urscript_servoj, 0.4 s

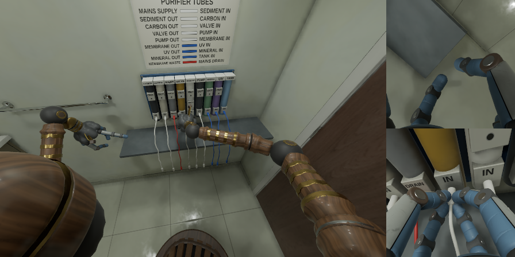R joints 8 69 -95 92 5 -55 -130, 791 283 994, 78 48 -40, -5 -59 -81, 8, tips 0 -12 178, 13 3 178, -2 15 179, -14 1 180. L joints 99 44 -55 111 61 -112 6, 468 670 980, 33 -13 -94, -91 -32 -27, 24, tips 0 22 179, 146 0 158, 0 -22 179, -146 0 157. Torso joints 338. Base. Head 15 44. Camera 109 23 1586, 70 19 -69, 26 -97 0
servoj([0.1425, 1.2118, -1.6657, 1.6001, 0.0859, -0.9620, -2.2670]) # right
rq_move(245) # right
set_thumb([0.000, -0.012, 0.178]) # right
set_index([0.013, 0.003, 0.178]) # right
set_middle([-0.002, 0.015, 0.179]) # right
set_ring([-0.014, 0.001, 0.180]) # right
servoj([1.7242, 0.7613, -0.9646, 1.9421, 1.0655, -1.9594, 0.1047]) # left
rq_move(223) # left
set_thumb([0.000, 0.022, 0.179]) # left
set_index([0.146, 0.000, 0.158]) # left
set_middle([0.000, -0.022, 0.179]) # left
set_ring([-0.146, 0.000, 0.157]) # left
set_torso([0.338])
set_base([0.000, 0.000, 0.0000])
set_head([0.2630, 0.7664])

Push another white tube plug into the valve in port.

servoj([0.1388, 1.2117, -1.6630, 1.5835, 0.0784, -0.9521, -2.2648]) # right
rq_move(255) # right
set_thumb([0.000, 0.007, 0.166]) # right
set_index([-0.015, 0.001, 0.159]) # right
set_middle([0.000, -0.015, 0.158]) # right
set_ring([0.017, 0.000, 0.158]) # right
servoj([1.7219, 0.7624, -0.9652, 1.9369, 1.0644, -1.9573, 0.1034]) # left
set_index([0.145, 0.000, 0.158]) # left
set_middle([0.000, -0.023, 0.179]) # left
set_ring([-0.145, 0.000, 0.158]) # left
set_base([0.001, 0.000, 0.0010])
set_head([0.2612, 0.7668])
